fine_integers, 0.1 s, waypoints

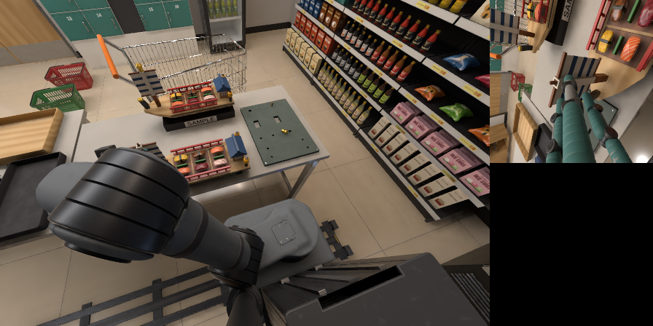R 430 392 234, 78 -1 -62, -33 -86 -40, 35. Base. Camera 5 148 728, 50 -16 -85, -30 -95 0
43040,39191,23427,-25492,7132,-12329,3537,0,0,0

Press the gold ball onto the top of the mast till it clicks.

43167,39078,23448,-25513,6960,-12261,3535,-5,-69,0
